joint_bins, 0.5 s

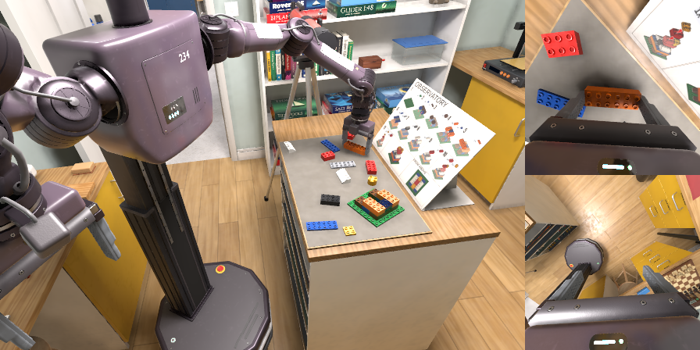R joints 29 137 -17 129 -77 43 115, 284 -417 1249, 0 0 -100, 0 -100 0, 110. L joints 74 62 -117 50 -52 19 -23, 436 598 856, 0 0 -100, 94 -33 0, 95. Torso joints 850. Base. Camera 595 -483 1557, -39 68 -62, 90 44 -8

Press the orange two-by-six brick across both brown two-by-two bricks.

127 128 129 127 128 129 128 255 145 135 146 176 104 94 220 187 127 128 128 128
